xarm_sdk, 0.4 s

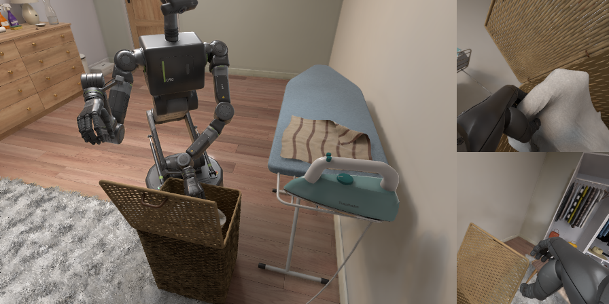R 521 -341 936, 49 16 -86, 83 -39 41, 60, tips 15 9 124, 21 84 126, 4 84 125, -12 85 122, -27 87 109. L 565 -90 516, 41 -3 -91, -91 5 -41, 9, tips 16 -33 122, 20 -59 124, 4 -56 125, -14 -59 123, -30 -59 111. Camera 1347 -260 1400, -74 32 -59, 40 92 0
right.set_servo_cartesian([520.5, -340.9, 935.7, 154.5, -18.7, 73.6])
right.set_gripper_position(531)
right.move_thumb(14.9, 9.3, 124.5)
right.move_index(20.9, 84.4, 125.7)
right.move_middle(4.2, 84.2, 125.4)
right.move_ring(-12.4, 84.7, 121.6)
right.move_little(-27.4, 86.8, 109.1)
left.set_servo_cartesian([564.5, -89.6, 516.1, -156.0, -0.6, -93.1])
left.set_gripper_position(81)
left.move_thumb(15.7, -33.4, 121.8)
left.move_index(20.3, -58.8, 123.5)
left.move_middle(4.4, -56.3, 125.5)
left.move_ring(-13.7, -58.9, 122.8)
left.move_little(-29.8, -59.4, 110.6)

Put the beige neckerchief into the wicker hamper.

right.set_servo_cartesian([520.7, -340.8, 936.0, 154.5, -18.7, 73.6])
right.set_gripper_position(534)
right.move_thumb(15.0, 9.2, 124.5)
right.move_index(20.9, 84.5, 125.7)
right.move_middle(4.2, 84.4, 125.4)
right.move_ring(-12.3, 85.2, 121.6)
right.move_little(-27.0, 86.3, 109.1)
left.set_servo_cartesian([564.6, -89.2, 513.2, -155.8, -0.5, -92.9])
left.set_gripper_position(388)
left.move_thumb(15.1, -17.7, 124.6)
left.move_index(20.8, -75.5, 126.1)
left.move_middle(4.4, -75.9, 125.6)
left.move_ring(-12.6, -76.1, 121.7)
left.move_little(-28.4, -76.8, 109.5)
